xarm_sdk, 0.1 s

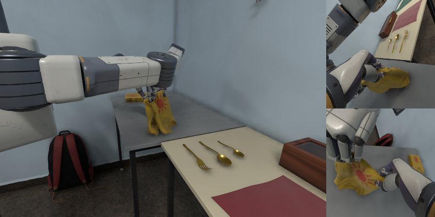R 635 -13 944, 5 -17 -98, -38 91 -18, 3, tips 16 32 125, 22 49 125, 7 50 127, -12 47 122, -28 49 110. L 511 -59 949, 27 -16 -95, -34 91 -25, 2, tips 13 -35 125, 21 -51 126, 3 -53 127, -13 -49 123, -27 -49 109. Camera 36 -628 1142, 67 68 -31, 71 -70 0
right.set_servo_cartesian([635.1, -12.9, 944.4, -169.8, -0.8, -157.6])
right.set_gripper_position(26)
right.move_thumb(16.4, 31.5, 125.4)
right.move_index(21.5, 49.4, 125.4)
right.move_middle(7.3, 49.6, 126.5)
right.move_ring(-12.3, 46.9, 121.8)
right.move_little(-27.7, 49.0, 109.6)
left.set_servo_cartesian([510.7, -58.8, 948.7, -165.1, 11.1, -156.6])
left.set_gripper_position(22)
left.move_thumb(13.2, -34.8, 125.1)
left.move_index(21.4, -51.4, 126.0)
left.move_middle(3.3, -53.0, 127.2)
left.move_ring(-12.8, -48.6, 122.6)
left.move_little(-27.2, -49.0, 109.1)

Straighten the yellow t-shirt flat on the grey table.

right.set_servo_cartesian([630.1, 3.2, 930.3, -167.5, -0.9, -157.7])
right.set_gripper_position(0)
right.move_thumb(19.1, 66.4, 110.6)
right.move_index(19.2, 32.4, 117.6)
right.move_middle(5.0, 39.1, 120.4)
right.move_ring(-12.3, 46.6, 121.7)
left.set_servo_cartesian([506.1, -42.7, 933.4, -162.1, 10.3, -156.0])
left.set_gripper_position(0)
left.move_thumb(18.9, -68.4, 110.3)
left.move_index(18.9, -31.3, 116.9)
left.move_middle(4.6, -41.8, 121.2)
left.move_ring(-12.6, -47.0, 121.4)
left.move_little(-27.1, -49.0, 109.1)
